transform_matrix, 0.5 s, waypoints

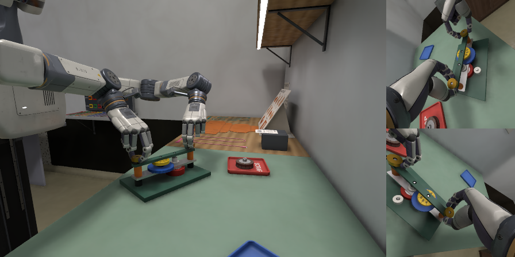R 512 -71 924, 0 1 -100, 92 -39 0, 27, tips 15 26 125, 24 66 125, 6 69 125, -10 43 56, -22 41 51. L 627 89 924, 0 0 -100, -3 100 0, 27, tips 16 -25 125, 24 -67 125, 6 -68 125, -10 -43 56, -22 -42 51. Base. Camera 781 -603 1121, -20 96 -20, 98 20 0
right matrix: 0.386 0.922 0.001 0.512 0.922 -0.386 0.005 -0.071 0.005 -0.001 -1.000 0.924; gripper: 0.027; thumb: 0.015 0.026 0.125; index: 0.024 0.066 0.125; middle: 0.006 0.069 0.125; ring: -0.010 0.043 0.056; little: -0.022 0.041 0.051
left matrix: -0.999 -0.032 0.001 0.627 -0.032 0.999 0.001 0.089 -0.001 0.001 -1.000 0.924; gripper: 0.027; thumb: 0.016 -0.025 0.125; index: 0.024 -0.067 0.125; middle: 0.006 -0.068 0.125; ring: -0.010 -0.043 0.056; little: -0.022 -0.042 0.051
base: 0.000 0.000 0.000

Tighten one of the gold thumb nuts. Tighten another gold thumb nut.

right matrix: -0.486 0.874 -0.005 0.510 0.874 0.486 0.003 -0.073 0.005 -0.003 -1.000 0.924; gripper: 0.038; thumb: 0.015 0.019 0.124; index: 0.024 0.072 0.125; middle: 0.006 0.074 0.125; ring: -0.010 0.040 0.063; little: -0.021 0.041 0.057
left matrix: -0.597 -0.803 -0.001 0.626 -0.803 0.597 0.005 0.087 -0.003 0.004 -1.000 0.924; gripper: 0.038; thumb: 0.015 -0.019 0.125; index: 0.024 -0.074 0.125; middle: 0.006 -0.074 0.126; ring: -0.010 -0.041 0.063; little: -0.022 -0.040 0.057
